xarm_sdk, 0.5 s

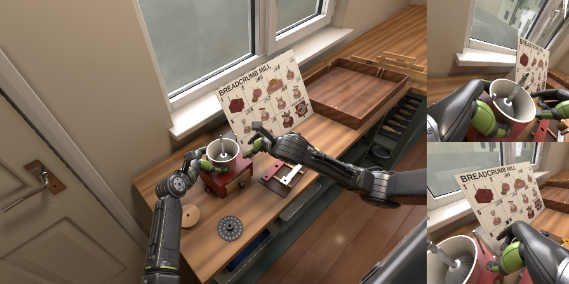R 544 -97 113, 53 40 -75, 59 -81 -1, 33, tips 15 15 126, 16 82 128, 5 44 89, -10 40 66, -21 39 60. L 569 7 104, -16 -83 -53, -98 20 -1, 71, tips 16 -4 125, 24 -91 125, 6 -89 125, -10 -43 56, -22 -42 51. Base. Camera 109 237 682, 66 -31 -69, -54 -83 -13
right.set_servo_cartesian([543.7, -97.5, 113.0, -179.6, -41.7, 35.8])
right.set_gripper_position(295)
right.move_thumb(14.6, 14.7, 126.2)
right.move_index(15.5, 82.0, 127.7)
right.move_middle(5.4, 44.0, 88.5)
right.move_ring(-9.9, 40.1, 65.9)
right.move_little(-21.5, 39.3, 59.8)
left.set_servo_cartesian([569.5, 7.0, 104.2, -178.6, -58.3, -102.7])
left.set_gripper_position(632)
left.move_thumb(15.8, -4.1, 124.5)
left.move_index(23.8, -91.5, 125.3)
left.move_middle(5.9, -89.5, 125.3)
left.move_ring(-10.3, -42.9, 56.3)
left.move_little(-22.0, -41.6, 51.4)
base.move(0.0, 0.0, 0.0)

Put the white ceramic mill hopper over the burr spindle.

right.set_servo_cartesian([543.7, -97.3, 113.0, -179.6, -41.7, 35.9])
right.set_gripper_position(850)
right.move_thumb(14.7, -12.3, 123.2)
right.move_index(23.6, 105.9, 124.4)
right.move_middle(6.4, 106.6, 124.8)
right.move_ring(-10.0, 40.1, 65.8)
right.move_little(-20.7, 39.2, 59.1)
left.set_servo_cartesian([569.4, 7.0, 103.4, -178.6, -58.3, -102.7])
left.set_gripper_position(499)
left.move_thumb(14.8, -24.1, 123.5)
left.move_index(23.6, -80.8, 126.0)
left.move_middle(5.6, -80.7, 124.8)
left.move_ring(-10.4, -43.2, 56.1)
left.move_little(-21.3, -40.7, 52.2)
